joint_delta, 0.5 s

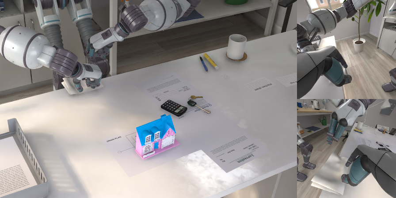R joints 85 48 -68 88 110 -76 -52, 650 -191 21, -34 3 -94, 5 100 2, 18, tips 22 31 153, 23 86 154, 9 53 84. L joints 83 27 -65 103 92 -74 -18, 551 -101 90, -35 -2 -93, -1 100 -2, 17, tips 22 -32 153, 23 -84 155, 9 -54 93. Torso joints 408. Camera 2104 -780 1106, -69 42 -59, 49 87 5

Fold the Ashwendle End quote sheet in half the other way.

R495499500507502494489502t500499501i500500500m500501505 L500500500500500500500501t500500500i500500500m500500500
